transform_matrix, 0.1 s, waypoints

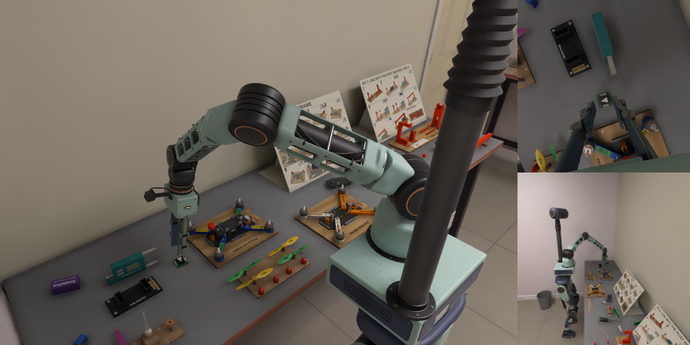R 521 317 72, 2 17 -99, 99 -12 0, 38. Base. Camera -277 664 833, 66 -54 -53, -64 -77 -1
matrix: 0.121 0.992 0.019 0.521 0.978 -0.122 0.170 0.317 0.172 -0.002 -0.985 0.072; gripper: 0.038
base: 0.000 0.000 0.000

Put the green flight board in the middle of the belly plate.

matrix: 0.121 0.993 0.020 0.521 0.978 -0.122 0.171 0.317 0.172 -0.001 -0.985 0.052
